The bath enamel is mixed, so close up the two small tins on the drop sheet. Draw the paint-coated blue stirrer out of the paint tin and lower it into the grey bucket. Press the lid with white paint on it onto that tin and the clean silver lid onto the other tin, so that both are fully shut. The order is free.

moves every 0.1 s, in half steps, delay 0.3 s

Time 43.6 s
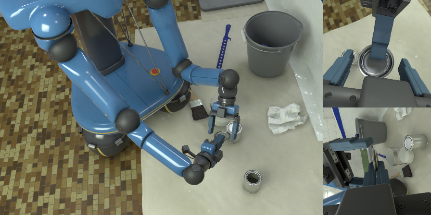C553 R525820446550530581501594465005e436786449 L526819447483578440413518547088e490811536

L496498496
hold
hold
hold
R502498500
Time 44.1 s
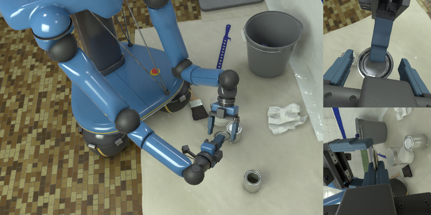C553 R525820446550530581501594466005e436786449 L525819446483578440413518547081e490811535

R502498500500500500525
hold
hold
hold
hold
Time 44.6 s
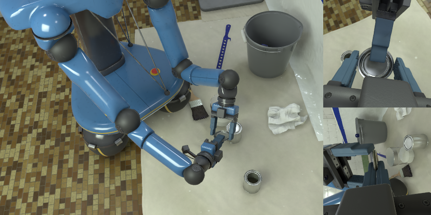C553 R525820446550530581501594466005e437786449 L525819446484578440413518547068e490811535

hold
R498500498 L502500502
R491494487 L514508516500498500500
R483488472 L527520527502494500500
R474484459 L535534510506482503500
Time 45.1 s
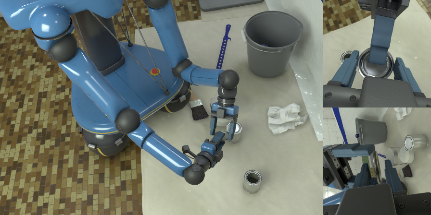C553 R526820446550530581501594466030e437785449 L525819446483578440413518547068e490811535

R471484453 L536544486510472505500
R474486459 L535546472510468505500
R481488472 L537546470510466505500
R492494485 L535546472512466505500
L535546472512466505500
